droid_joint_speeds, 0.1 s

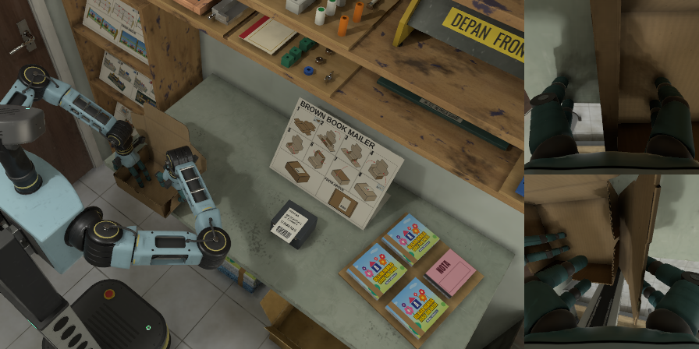R joints 67 50 -74 117 -98 83 -27, 416 -120 120, 1 23 -97, 1 -97 -23, 58, tips 19 -37 119, 19 38 119, -19 39 120, -19 -37 119. L joints 93 33 -121 106 -96 60 -15, 415 110 13, 0 -2 -100, 2 -100 2, 112, tips 19 66 131, 19 -66 131, -19 -66 131, -19 67 131. Torso joints 776. Base. Camera -183 -880 1541, 48 33 -82, 61 -79 4

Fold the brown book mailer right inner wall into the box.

[0.24, -0.79, -0.31, -0.21, -0.44, 0.48, 0.61, 0.49, 0.000, 0.000, 0.000, 0.000, 0.000, 0.000, 0.000, 0.000, 0.000, 0.000, 0.000, 0.000, 0.00, 0.00, 0.00, 0.00, 0.00, 0.00, 0.00, 0.10, 0.000, 0.000, 0.000, 0.000, 0.000, 0.000, 0.000, 0.000, 0.000, 0.000, 0.000, 0.000, 0.000, 0.000, 0.000, 0.00]
